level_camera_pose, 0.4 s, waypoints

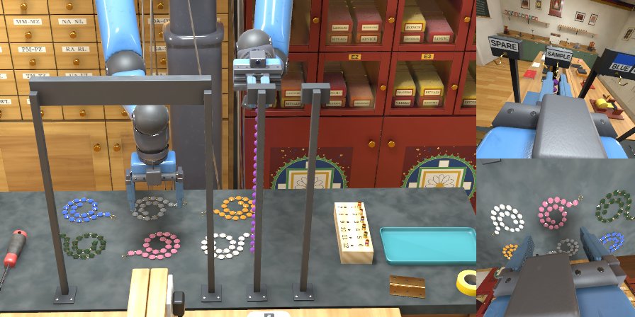R -178 1091 1416, 0 100 0, -100 0 -8, 94. L 45 762 1312, 2 0 -100, -100 0 -2, 13. Base. Camera 1213, 0 57 82, 100 -1 0
R455773604500600500400500492094 L511691578502500400400500498013 B500500500

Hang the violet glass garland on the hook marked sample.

L511691578502500400400500498034
